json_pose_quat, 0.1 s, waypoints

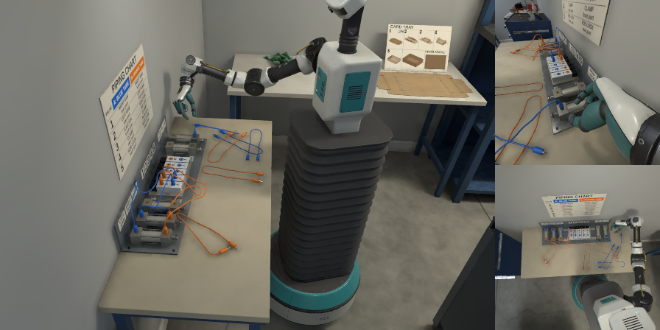R 548 -311 987, -30 48 -83, 81 58 4, 13, tips 15 27 124, 15 66 126, 6 43 74, -10 41 66, -22 39 59. Base. Camera 615 1191 1864, -17 -77 -61, -98 21 2
{"arm": {"position": [0.548, -0.311, 0.987], "rotation": [0.252, -0.430, -0.854, -0.153], "gripper": 0.013, "thumb": [0.015, 0.027, 0.124], "index": [0.015, 0.066, 0.126], "middle": [0.006, 0.043, 0.074], "ring": [-0.010, 0.041, 0.066], "little": [-0.022, 0.039, 0.059]}, "base": [0.000, 0.000, 0.000]}

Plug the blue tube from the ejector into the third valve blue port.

{"arm": {"position": [0.536, -0.330, 1.006], "rotation": [0.132, -0.388, -0.909, -0.074], "gripper": 0.014, "thumb": [0.014, 0.027, 0.124], "index": [0.015, 0.067, 0.126], "little": [-0.021, 0.039, 0.060]}, "base": [0.000, 0.000, -0.001]}
